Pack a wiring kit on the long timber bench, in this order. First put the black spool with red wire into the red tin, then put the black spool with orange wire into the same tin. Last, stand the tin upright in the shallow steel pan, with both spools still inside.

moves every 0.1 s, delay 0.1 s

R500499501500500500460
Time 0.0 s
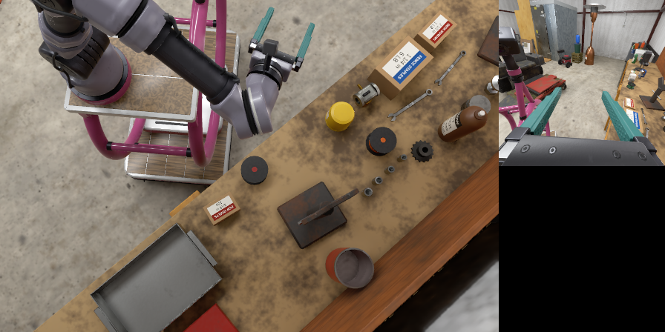C580 R524703364535526590593504463080e428640349

R503498496500501500460
R508497488499502501460
R515494476498504501500
R523491466498506502460
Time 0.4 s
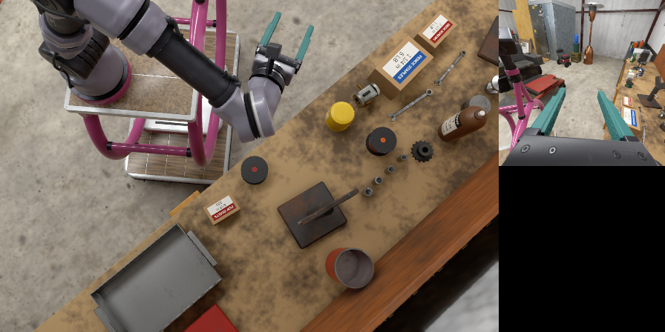C580 R526703361536527589592505461047e429640348

R528489458498508502479
R531488454497509503500
R532488452497509503500
R532488452497509502500
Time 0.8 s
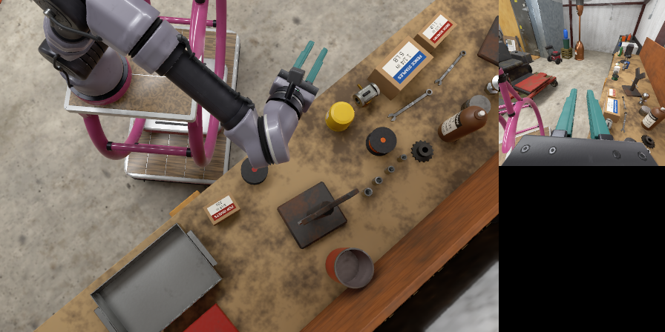C580 R538698343544532584587506451019e435643343

R531489452497510502500
R530489451497510502500
R530492449497510503500e523518483
R529496448497510503500e524520483
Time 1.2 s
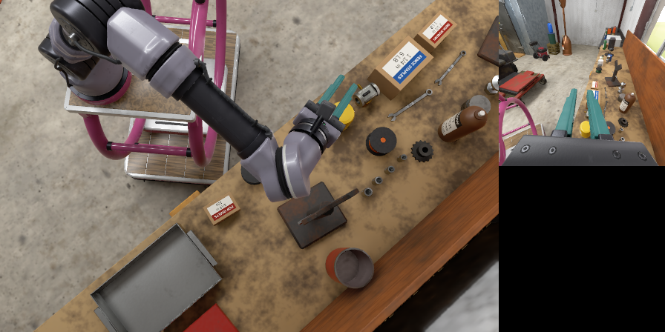C580 R551694322554537576580507440019e443649336

R526499449497511502500
R523503446497511502500
R521508446497512503500
R518514445496512503500
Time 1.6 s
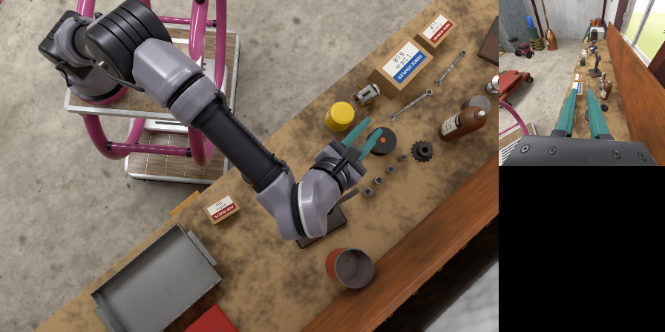C580 R562695300562543566570507429019e452659327

R514519447496512503500
R510525447496512503500
R506530450496512503500
R501533452496512503500
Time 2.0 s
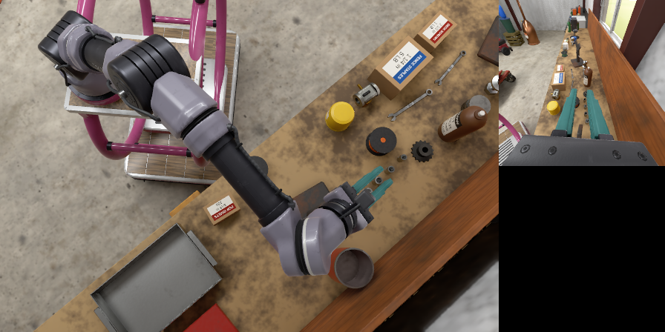C580 R568704277570549552557506418019e458669318

R498536455496511503500e507516488
R495539457497511503500
R492543461497510503500
R489544463497510503500
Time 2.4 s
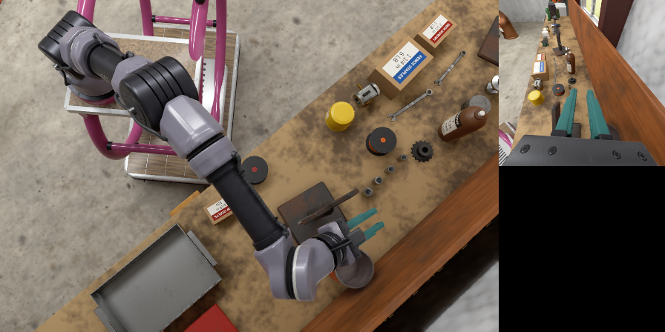C580 R567720258574555538543505410019e461676312

R487544466496509503500
R486545467496509503500
R487547470497509502500
R490551476498508502500e507514494
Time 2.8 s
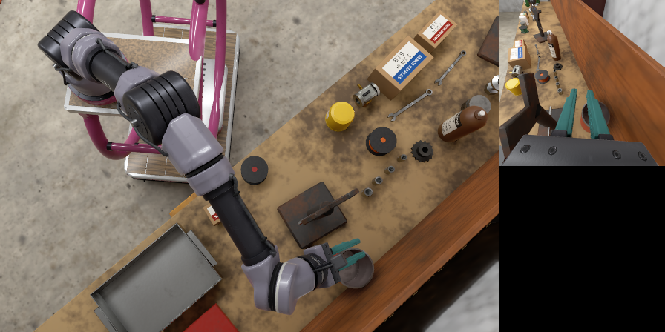C580 R562739243576559526531502405019e462681307

R496551488498506502500
R503548502498504501500
R507538510
R506527511
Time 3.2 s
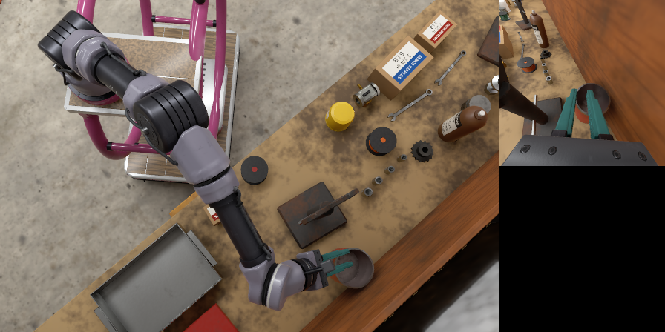C580 R562761239577561519523500403019e465687305

R503513508
R501504505
hold
hold
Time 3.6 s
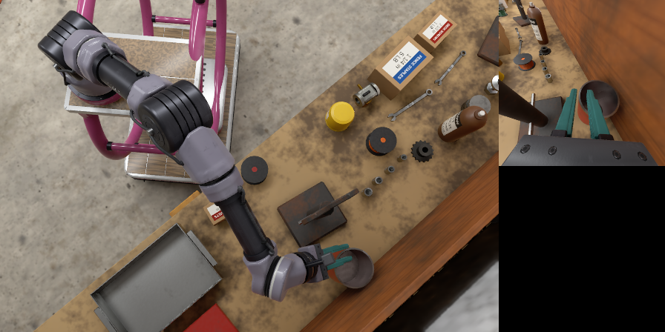C580 R563766242577561518523500403019e467688306

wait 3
R499497501
R499496502
hold
hold
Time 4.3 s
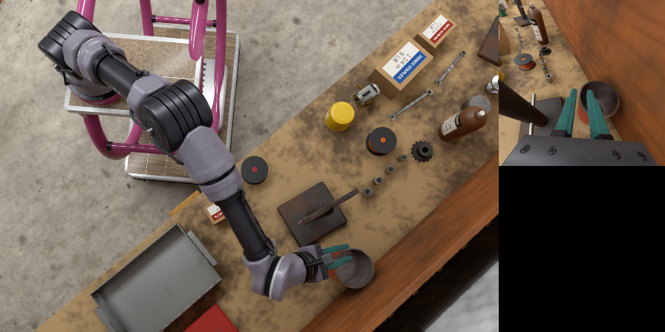C580 R563766242577561518523500403019e467688306

R499499501
hold
R501501502
R506507504
R510513506
R510516506
